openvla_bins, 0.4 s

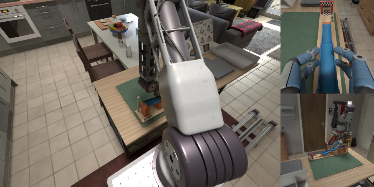R 194 -8 819, 62 18 76, 53 63 -58, 34, tips 18 -25 146, 18 25 146, -18 28 148, -18 -28 148. Base. Head -31 49. Camera 744, 0 -65 -76

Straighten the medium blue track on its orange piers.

126 130 126 128 122 135 69 128 128 128 128 128 128 128 126 127 128 130 127 128 128 128 128 128
